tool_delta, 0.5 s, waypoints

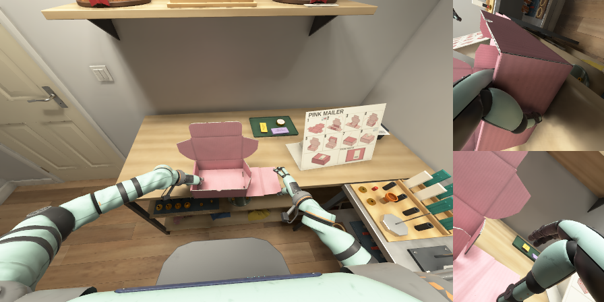R 210 558 303, -23 82 53, -8 -55 83, 81, tips 13 -10 103, 18 88 104, 3 88 105. L -148 659 356, -3 91 42, -100 -1 -5, 5, tips 12 -31 104, 18 -48 105, 3 -49 104. Base. Head -4 49. Camera 678, 0 77 64, 100 0 0

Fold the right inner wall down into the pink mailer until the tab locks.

R492489507482491510500t500499500i500501500m500501500 L501500503500499500495t503488496i499507498m500502499 E501500
